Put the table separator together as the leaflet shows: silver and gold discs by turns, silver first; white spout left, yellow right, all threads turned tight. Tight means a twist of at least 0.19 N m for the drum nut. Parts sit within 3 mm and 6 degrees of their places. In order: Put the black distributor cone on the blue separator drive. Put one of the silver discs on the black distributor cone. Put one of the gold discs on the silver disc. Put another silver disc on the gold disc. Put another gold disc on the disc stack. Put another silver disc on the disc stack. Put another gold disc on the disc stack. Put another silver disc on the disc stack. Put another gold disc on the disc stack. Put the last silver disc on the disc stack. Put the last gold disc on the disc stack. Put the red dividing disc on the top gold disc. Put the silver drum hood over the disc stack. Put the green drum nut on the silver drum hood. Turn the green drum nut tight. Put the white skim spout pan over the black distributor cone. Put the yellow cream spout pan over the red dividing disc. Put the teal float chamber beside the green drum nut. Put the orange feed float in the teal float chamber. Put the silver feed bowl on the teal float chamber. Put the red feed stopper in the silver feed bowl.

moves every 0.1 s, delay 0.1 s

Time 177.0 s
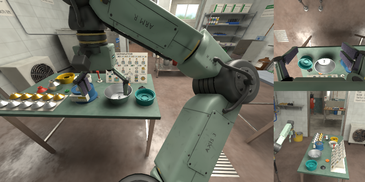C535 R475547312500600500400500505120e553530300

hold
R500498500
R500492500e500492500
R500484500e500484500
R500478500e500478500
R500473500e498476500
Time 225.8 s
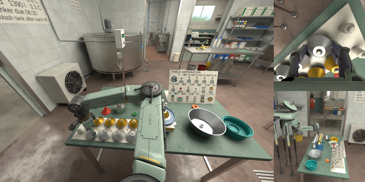C536 R428638331500600500427500568074e517563333

R507458501
R515452503
R526455505
R536461507
R543468508
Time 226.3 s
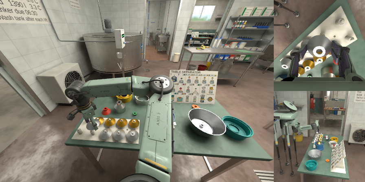C535 R438616334499600500427499568074e529553327

R547473509
R551477509
R552480510
R553483510
R553484510
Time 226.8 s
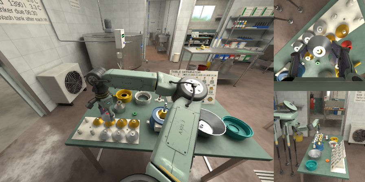C535 R461605338499600500427499568074e547551318

R554486510
R554487510
R554489510
R553490510
R553490510
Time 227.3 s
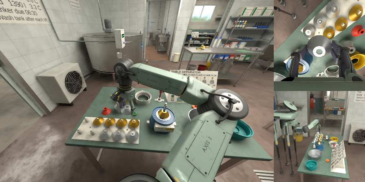C535 R492597344499600500427499568074e569555300

R554491510e522502470
R554491510e518491466
R553492510e515491469
R555493511e514498473
R556495511e513505477
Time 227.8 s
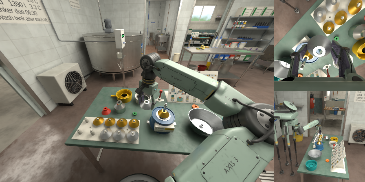C535 R517593349499600500427500568074e578554287

R554497510e509497477
R551500509e506492478
R542507507
R531515506
R516520504
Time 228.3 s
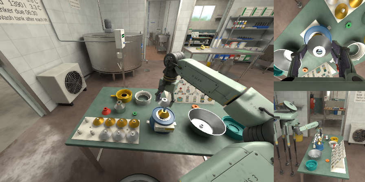C535 R544595354499600500427500568074e583555275

R505518501
R500511500
hold
hold
R499500500
R499503500
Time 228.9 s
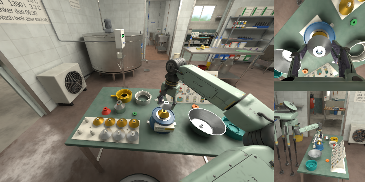C535 R545600354500600500427500568074e584557275

R499506501
R500509501
R500510500
R500511500
R500510500
